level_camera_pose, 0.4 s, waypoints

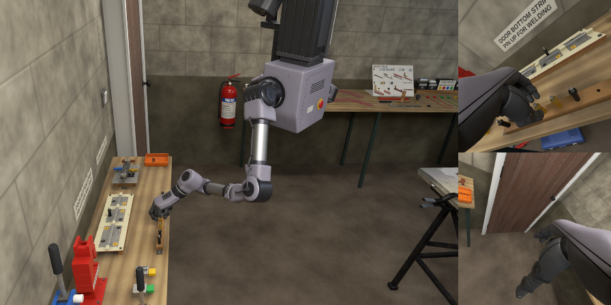R 196 676 2037, 0 100 0, -78 0 62, 96, tips 15 -12 123, 26 105 124, 5 106 125, -16 106 122, -40 102 103. L -242 981 1246, -13 99 -4, 95 13 29, 24, tips 15 -28 124, 22 -66 125, 5 -66 125, -11 -40 66, -27 -37 59. Base. Camera 1892, 3 46 89, 100 -5 0
R549669759500600500422500562096t500500500i500500500m500500500r500500500l500500500 L440745561487599496595513529024t500500500i500500500m500500500r500500500l500500500 B500500500

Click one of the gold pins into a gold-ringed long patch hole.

L440749562488599496595513529024
